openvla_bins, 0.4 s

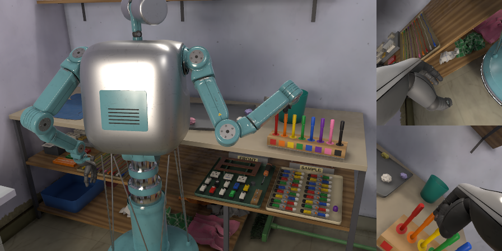R 422 -57 1511, 10 72 69, 36 -67 65, 0, tips 21 44 80, 16 52 126, 6 44 75. L -481 277 1728, -1 99 13, -20 13 -97, 46, tips 15 -16 124, 21 -77 125, 4 -77 125. Base. Camera 1456, -4 -92 -38

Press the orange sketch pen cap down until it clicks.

128 109 121 128 128 128 0 128 128 128 128 125 126 128 128 128 128 128 128 128 128 128 123 128 128 128 128 128 128 128 128 128 128 128 128
